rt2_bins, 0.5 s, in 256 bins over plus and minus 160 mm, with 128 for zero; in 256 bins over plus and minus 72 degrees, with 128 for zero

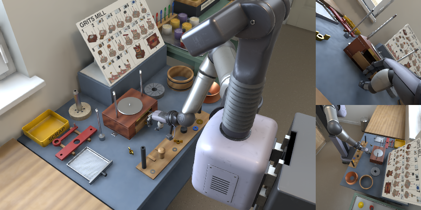R 424 -326 788, 34 -6 -94, 92 -16 35, 18, tips 12 23 105, 20 53 104, 5 53 105, -9 34 55. Base. Camera -7 499 1795, 32 -65 -69, -90 -44 -1

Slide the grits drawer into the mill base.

0 112 133 150 128 128 128 177 128 127 128 128 131 129 128 129 129 128 128 128 128 128 128
